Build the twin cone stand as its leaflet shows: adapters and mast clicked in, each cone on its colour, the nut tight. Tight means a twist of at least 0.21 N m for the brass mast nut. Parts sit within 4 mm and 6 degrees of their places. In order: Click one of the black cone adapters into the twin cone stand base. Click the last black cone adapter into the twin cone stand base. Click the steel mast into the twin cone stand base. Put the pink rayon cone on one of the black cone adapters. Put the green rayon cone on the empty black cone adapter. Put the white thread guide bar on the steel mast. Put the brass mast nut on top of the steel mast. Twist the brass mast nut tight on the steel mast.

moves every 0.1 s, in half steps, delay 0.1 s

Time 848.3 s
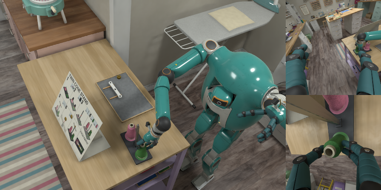C548 R526826446465594502586531539040t500472645i512529647m488529647e553763518 L628721412414538467477529593126t500575645i512426647m488426647e718753397

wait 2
R500500500t500508498i500493498m500492498
R500498500t500499500i500499500m500500501
R500496500t500498500i500501500m500502500
Rt500498500i500503500m500503500
Rt500497500i500504500m500504500
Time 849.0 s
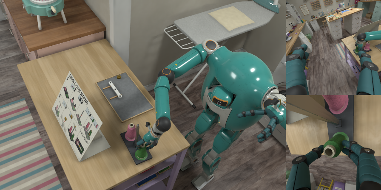C548 R526826446465594502586531540043t500470645i512530647m488531647e553763518 L628721412414538467477529593126t500575645i512426647m488426647e718753397

Rm500503500
Rt500497500
Rm500500499
hold
R500492500
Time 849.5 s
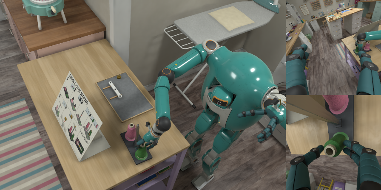C548 R526825446465594502586531539050t500466645i512534647m488534647e553763518 L628721412414538467477529593126t500575645i512426647m488426647e718753397

R500482500
R498464501500504500500
R498448504498508501500i500499500
R498432508496516500500
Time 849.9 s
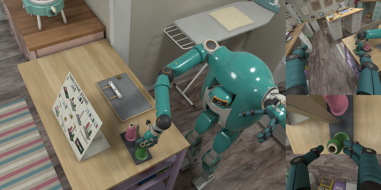C548 R526820446465594502587531538050t500466645i512534647m488533646e553761518 L628721412414538467477529593126t500575645i512426647m488426647e718753397

R497426511495524499500e495456503
R495424512495532499500
R493424516495536499500
R494426517495538499500m500499501
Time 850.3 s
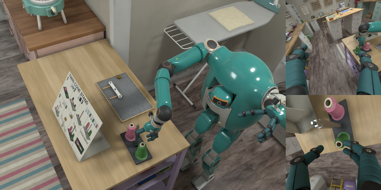C548 R525804448466594505593532519050t500466645i512533647m488533646e552752519 L628721412414538467477529593126t500575645i512426647m488426647e718753397

R493422516493538500500
R493422516493538500500m500499500
R494424517493538500500i500499500
R492428518494538501500t500501501
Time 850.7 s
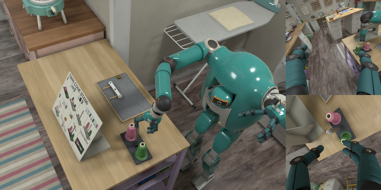C548 R524787452469595509594532490049t500466645i512533647m488532647e552744519 L628721412414538467477529593126t500575645i512426647m488426647e718753397

R492436521494538501500
R488456530495536499500e495470512
R484480540495536499500t500501500i500499500m500499500e483472531
R480506552493538500500e472482547
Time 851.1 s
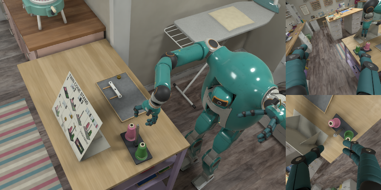C548 R521776458472595513588531464048t500467646i512532647m488532647e553737520 L628721412414538467477529593126t500575645i512426647m488426647e718753397

R476524561493538500500e465496558
R473534565493538500500e465500563
R475542564495536499500e467506562
R475536564493536500500e471510561
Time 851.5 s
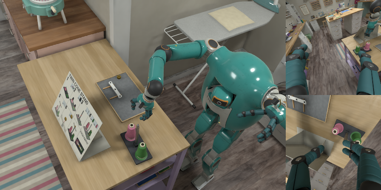C548 R516781471476596516574529439047t500467646i512532647m488531647e546735532 L628721412414538467477529593126t500575645i512426647m488426647e718753397

R476538565492538498500e473518560
R476536565492538498500
R476542565495538499500t500501500i500499500m500499500
R473538565495536499500
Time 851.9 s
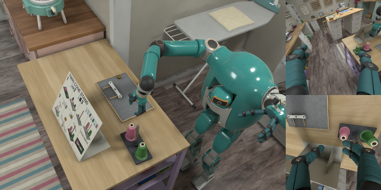C548 R512789485481597517554525419047t500467646i512532647m488531647e540738546 L628721412414538467477529593126t500575645i512426647m488426647e718753397

R473536565493536500500
R475536564493538500500
R475536564493538500500t500501500i500499500m500499500
R476538565493536500500
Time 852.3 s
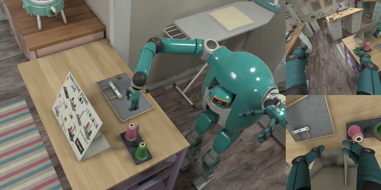C548 R506798500486598516526520405045t500468646i512531647m488531647e536744561 L628721412414538467477529593126t500575645i512426647m488426647e718753397

R474538566493536500500
R474536566495538499500e498510555
R475536564493538500500e501508553
R476538565493538500500e504512554
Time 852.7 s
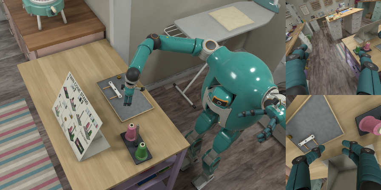C548 R501805513490598515502516401044t500469646i512530647m488530647e536746571 L628721412414538467477529593126t500575645i512426647m488426647e718753397

R474534566493536500500e506512553
R474540566492536498500e506514550
R475538564493538500500t500502500i500499500m500499500e507512547
R475534564493538500500t500501500
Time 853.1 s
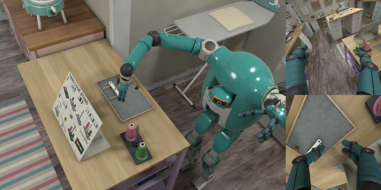C548 R496813527494599512475510404044t500469646i512530647m488530647e537749582 L628721412414538467477529593126t500575645i512426647m488426647e718753397

R476538565495536499500
R474536566493536500500
R474536566493538500500i500499500m500499500
R476538565493538500500
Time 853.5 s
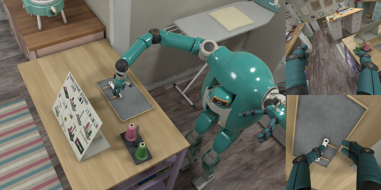C548 R490821541498600508449506414042t500470646i512529647m488529647e539752592 L628721412414538467477529593126t500575645i512426647m488426647e718753397

R476538565494538501500
R476538565494536501500
R476536565493536500500t500501500
R477532560493534500500
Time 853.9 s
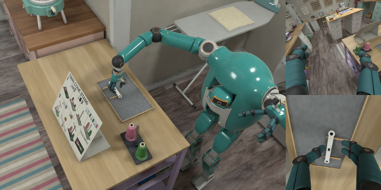C548 R485829555499600504427502432041t500470646i512529647m488529647e541754599 L628721412414538467477529593126t500575645i512426647m488426647e718753397

R480526552494528501500
R486520536496520500500e503500510
R493514520497512499500
R495504508500506500500
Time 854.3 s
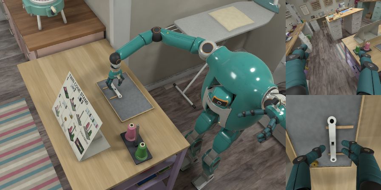C548 R482835565500600500415500447040t500471646i512529647m488529647e543756603 L628721412414538467477529593126t500575645i512426647m488426647e718753397

hold
R500500500
hold
Ri500499500m500499500
R500504500
R500510500t500501500
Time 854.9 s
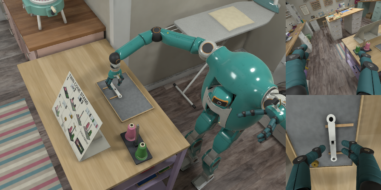C548 R481835565500600500415500448040t500471646i512529647m488528647e543756602 L628721412414538467477529593126t500575645i512426647m488426647e718753397

R501520502t500505499i500496499m500497499
R501528502t500503500i500496500m500497500
R500532500t500504499i500497499
R500530500t500501500i500498500m500498500
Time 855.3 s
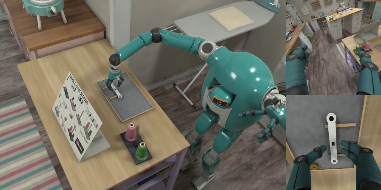C548 R482839566500600500415500448034t500474645i512526646m488526646e543758602 L628721412414538467477529593126t500575645i512426647m488426647e718753397

R500522500t500504499i500497499m500498499
R500514500t500499500i500501500m500500501
Rt500499500i500500501m500500501
Ri500501501
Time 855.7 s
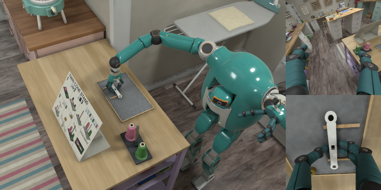C548 R482844566500600500415500448030t500476645i512523646m488524646e542761601 L628721412414538467477529593126t500575645i512426647m488426647e718753397

Rt500503501i500497501m500495500
Rt500511501i500488500m500487500
Rt500511500
Rt500503499i500496499m500497499
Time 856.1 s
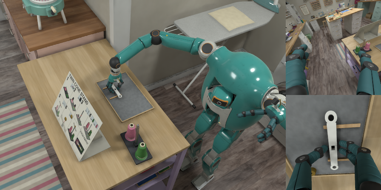C548 R482844566500600500415500448024t500479646i512521647m488520647e542761601 L628721412414538467477529593126t500575645i512426647m488426647e718753397

Rt500506497i500495498m500495497
Rt500511495i500492496m500491496
Rt500513495i500490496m500490496
hold
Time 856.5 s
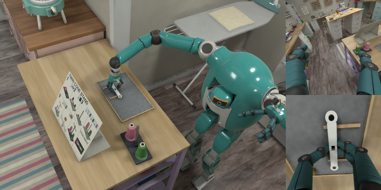C548 R482844566500600500415500448016t500483645i512516647m488516646e542761601 L628721412414538467477529593126t500575645i512426647m488426647e718753397

hold
R500492500
R502480496
R504462484
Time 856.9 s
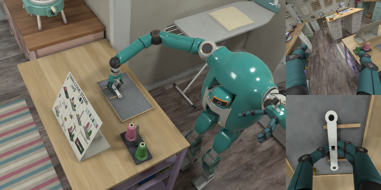C548 R482844566500600500415500448015t500483645i512515646m488515646e542761601 L628721412414538467477529593126t500575645i512426647m488426647e718753397

R510448466
R516440444
R521440425500502500500
R525440413
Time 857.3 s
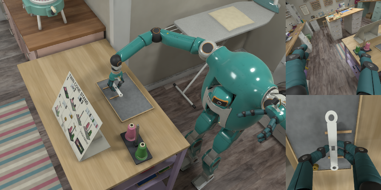C548 R484832557500600500415500448015t500483645i512515646m488515646e542755600 L628721412414538467477529593126t500575645i512426647m488426647e718753397

R526440410500502500500
R525440409500502500500e485478455
R527442408
R527442408499502498500
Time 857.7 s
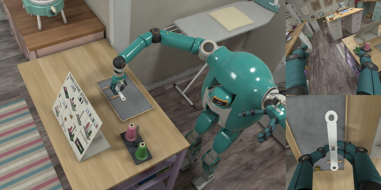C548 R489820540499600500414499449015t500483645i512515646m488515646e539752594 L628721412414538467477529593126t500575645i512426647m488426647e718753397

R528444409
R527442408500502500500
R525442409
R525444409500504500500
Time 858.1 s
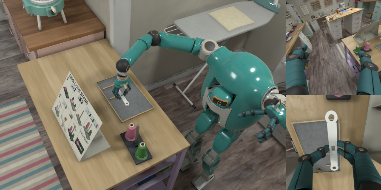C548 R495806517500600500413500451015t500483645i512515646m488515646e536748578 L628721412414538467477529593126t500575645i512426647m488426647e718753397

R527444408e498474422
R527444408500502500500
R528442409
R528444409500502500500
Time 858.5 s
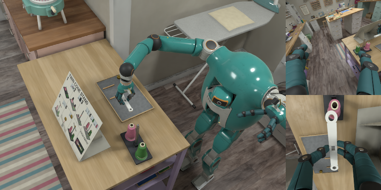C548 R500796500500600500412500452015t500483645i512515646m488515646e536744565 L628721412414538467477529593126t500575645i512426647m488426647e718753397

R527446408
R525462406499502503500
R525482406
R526504410500502500500
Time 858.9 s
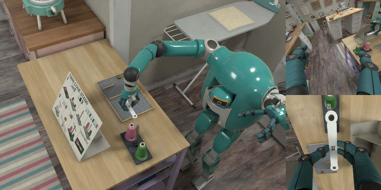C548 R506785480500600500412500453015t500483645i512515646m488515646e540739545 L628721412414538467477529593126t500575645i512426647m488426647e718753397

R522518420500502500500
R516520441
R511514463
R504506484
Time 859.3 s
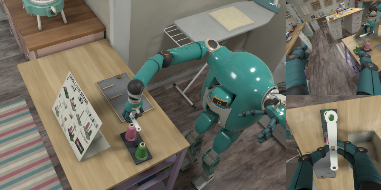C548 R511788463500600500411500454015t500483645i512515646m488515646e548741526 L628721412414538467477529593126t500575645i512426647m488426647e718753397

hold
hold
hold
R507504500
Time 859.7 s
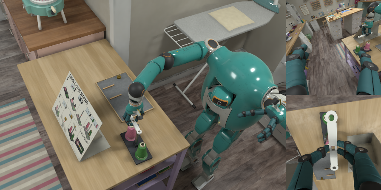C548 R511789461500600500411500454015t500483645i512515646m488515646e549741524 L628721412414538467477529593126t500575645i512426647m488426647e718753397

R514506501
R524510502497500499500e482500529
R530512503e480500533
R523514503
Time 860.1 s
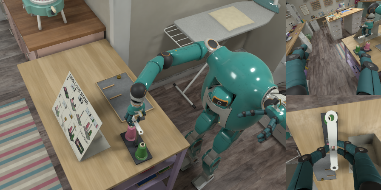C548 R515790461500600499411499454015t500483645i512515646m488515646e546741529 L628721412414538467477529593126t500575645i512426647m488426647e718753397

R513516502
R504510500
R502508499
hold
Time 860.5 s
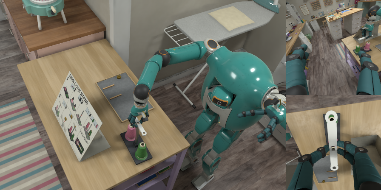C548 R517793461500600499411499454015t500483645i512515646m488515646e545742531 L628721412414538467477529593126t500575645i512426647m488426647e718753397

R500502500
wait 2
R500502500
R500506500
R500508500
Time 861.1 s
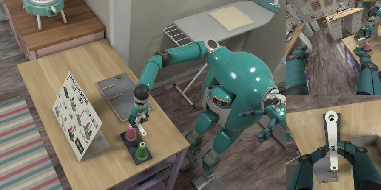C548 R518793461500600499411499454015t500483645i512515646m488515646e545743531 L628721412414538467477529593126t500575645i512426647m488426647e718753397

R500510500
R500512500
R500512500
R500512500
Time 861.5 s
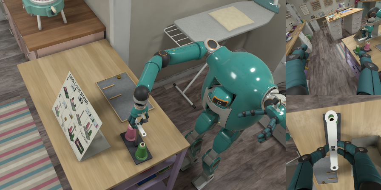C548 R518795461500600499411499454015t500483645i512515646m488515646e545744531 L628721412414538467477529593126t500575645i512426647m488426647e718753397

R500510500
R500510500
R500510500
R500510500
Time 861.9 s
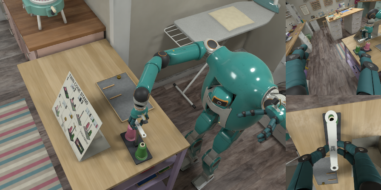C548 R518797461500600499411499454015t500483645i512515646m488515646e545745531 L628721412414538467477529593126t500575645i512426647m488426647e718753397

R499500498
R500500500
hold
hold
